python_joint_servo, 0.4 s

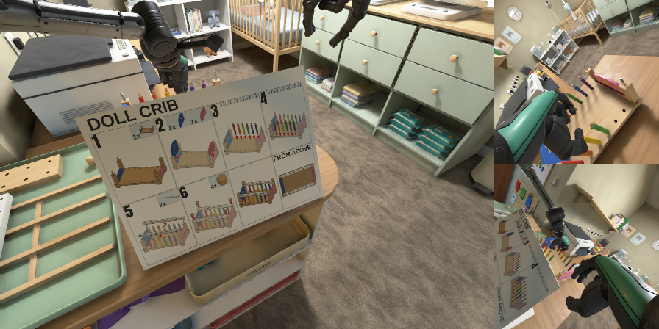R joints 111 22 -78 51 125 -69 -46, 656 -25 324, 8 29 -95, 26 92 30, 34, tips 15 22 124, 24 71 125, 6 71 125, -10 40 66, -21 39 60. L joints -45 140 45 85 77 -54 67, 670 295 164, 4 10 -99, -95 -31 -7, 16, tips 17 -25 107, 17 -69 108, 6 -43 74, -10 -40 66, -22 -39 59. Torso joints 190. Base. Head 11 34. Camera 170 17 457, 69 16 -71, 19 -98 -4
right.servo_j([1.939, 0.388, -1.355, 0.884, 2.187, -1.206, -0.803])
right.gripper.move(0.034)
right.move_thumb(0.015, 0.022, 0.124)
right.move_index(0.024, 0.071, 0.125)
right.move_middle(0.006, 0.071, 0.125)
right.move_ring(-0.010, 0.040, 0.066)
right.move_little(-0.021, 0.039, 0.060)
left.servo_j([-0.782, 2.436, 0.778, 1.491, 1.338, -0.939, 1.166])
left.gripper.move(0.016)
left.move_thumb(0.017, -0.025, 0.107)
left.move_index(0.017, -0.069, 0.108)
left.move_middle(0.006, -0.043, 0.074)
left.move_ring(-0.010, -0.040, 0.066)
left.move_little(-0.022, -0.039, 0.059)
torso.move(0.190)
base.move(0.000, 0.000, 0.000)
head.move(0.199, 0.599)

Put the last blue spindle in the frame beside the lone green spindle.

right.servo_j([1.939, 0.390, -1.355, 0.886, 2.186, -1.205, -0.803])
left.servo_j([-0.640, 2.210, 0.724, 1.625, 1.285, -1.026, 1.154])
left.gripper.move(0.017)
left.move_thumb(0.017, -0.024, 0.107)
left.move_middle(0.006, -0.044, 0.074)
left.move_ring(-0.010, -0.041, 0.065)
left.move_little(-0.021, -0.039, 0.059)
